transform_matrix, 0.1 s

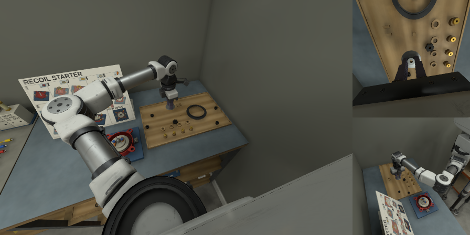R 718 -151 97, 2 -2 -100, -99 -10 -2, 19. Base. Camera 243 -25 570, 61 -21 -76, -32 -95 0
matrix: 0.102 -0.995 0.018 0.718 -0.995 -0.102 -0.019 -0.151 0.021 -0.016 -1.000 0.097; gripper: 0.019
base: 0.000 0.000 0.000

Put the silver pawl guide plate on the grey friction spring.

matrix: 0.108 -0.994 0.012 0.697 -0.994 -0.109 -0.016 -0.098 0.018 -0.010 -1.000 0.106; gripper: 0.008
